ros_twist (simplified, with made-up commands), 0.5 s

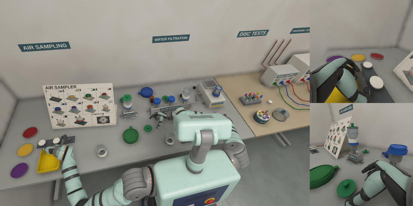R 485 48 52, -23 68 -70, 94 33 0, 53, tips 13 -6 104, 13 83 105, 5 37 62. L 446 677 45, 74 8 -67, 11 -99 0, 31, tips 13 -10 91, 13 -70 92, 5 -37 62. Base. Camera -136 251 996, 63 -20 -75, -24 -97 6

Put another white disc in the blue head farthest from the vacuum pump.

right_twist: {linear: {x: -0.022, y: 0.070, z: -0.049}, angular: {x: 0.00, y: 0.00, z: 0.00}}
right_gripper: {position: 0.029}
right_thumb: {thumb_x: 0.000, thumb_y: 0.023, thumb_z: 0.001}
right_index: {index_x: 0.000, index_y: -0.022, index_z: 0.001}
right_middle: {middle_x: 0.000, middle_y: 0.000, middle_z: 0.000}
left_twist: {linear: {x: 0.078, y: 0.008, z: -0.045}, angular: {x: 0.00, y: 0.00, z: 0.00}}
left_gripper: {position: 0.025}
left_thumb: {thumb_x: 0.002, thumb_y: -0.010, thumb_z: 0.000}
left_index: {index_x: 0.002, index_y: 0.010, index_z: 0.000}
left_middle: {middle_x: 0.000, middle_y: 0.000, middle_z: 0.000}
cmd_vel: {linear: {x: 0.000, y: 0.000}, angular: {z: 0.000}}
